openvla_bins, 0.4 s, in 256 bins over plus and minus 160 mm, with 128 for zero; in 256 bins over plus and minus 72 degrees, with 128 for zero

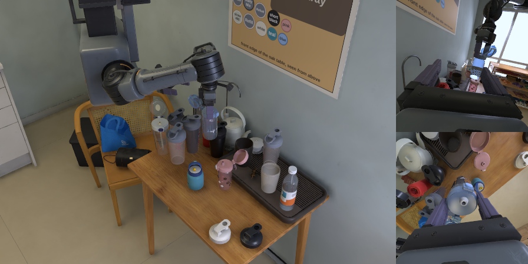R 50 -91 1796, 2 78 62, 4 62 -78, 67. L -84 -218 1984, 81 19 -55, -56 52 -64, 94. Base. Camera 1410, -2 -78 -62

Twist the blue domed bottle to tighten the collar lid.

125 67 96 127 72 83 154 150 134 114 131 135 138 255 128 128 128
